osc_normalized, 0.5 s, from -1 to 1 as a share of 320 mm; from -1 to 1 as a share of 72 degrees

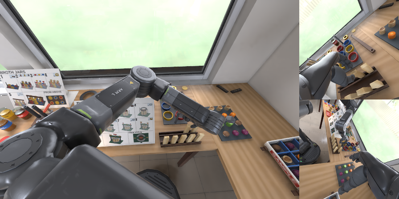R 448 -400 385, 0 0 -100, 17 99 0, 96, tips 15 -12 123, 21 106 124, 4 106 125, -13 107 122, -28 104 102. L 442 -35 139, 0 1 -100, -85 -53 -1, 24, tips 15 -27 124, 24 -66 126, 7 -66 125, -10 -40 66, -22 -39 59. Base. Head 27 48. Camera 63 33 684, 59 31 -75, 46 -89 0

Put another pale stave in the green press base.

[0.000, 0.000, 0.000, 0.000, 0.000, 0.000, -1.00, 0.000, 0.000, 0.000, 0.000, 0.000, 0.000, 0.000, 0.000, 0.000, 0.000, 0.000, 0.000, 0.000, 0.000, 0.000, -0.004, -0.001, -0.077, -0.002, 0.007, 0.000, 0.50, 0.000, 0.000, 0.000, 0.000, 0.000, 0.000, 0.000, 0.000, 0.000, 0.000, 0.000, 0.000, 0.000, 0.000, 0.000, 0.000, 0.000, 0.000, 0.000, 0.000]
